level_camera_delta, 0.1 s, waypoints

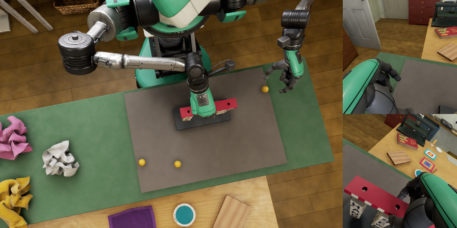R 135 845 138, 17 98 2, 20 -1 -98, 19, tips 16 22 124, 15 67 125, 7 45 62, -10 43 56, -22 42 51. L 365 817 222, -35 86 -37, -73 0 69, 38, tips 15 -10 124, 15 -83 125, 7 -44 74, -10 -40 66, -22 -39 59. Base. Camera 1865, 0 99 14, 100 0 0

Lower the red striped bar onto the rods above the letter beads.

R500518501501500499485t500512497i502488497m500499501r501500500l501499500 L500500500500500500501t501500500i500500500m500500499r500500499l500500500 B500500500
